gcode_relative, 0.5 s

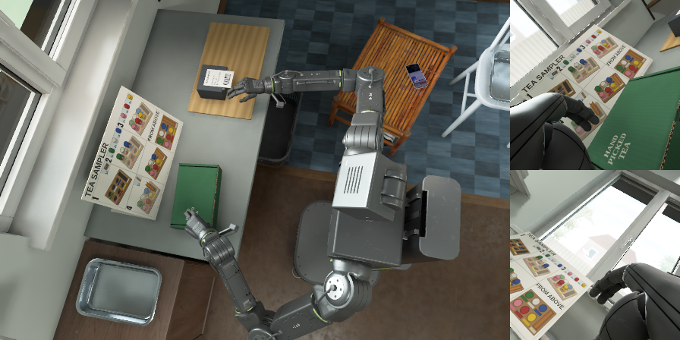R 528 -392 965, 79 29 -54, 49 22 84, 56, tips 13 5 105, 20 73 105, 6 73 105, -8 33 55, -18 33 50. L 554 84 964, 26 -19 -95, -83 46 -32, 66, tips 13 0 105, 20 -78 105, 5 -78 105, -8 -33 56, -18 -33 49. Base. Camera 222 199 2095, 15 -27 -95, -98 -19 -10

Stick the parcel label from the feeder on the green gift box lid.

T1 G91 G1 X0.5 Y-110.4 Z9.4 A1.8 B-1.4 C1.2 S56.1
T2 G91 G1 X-13.3 Y-8.3 Z3.2 A5.0 B2.2 C-2.9 S66.1
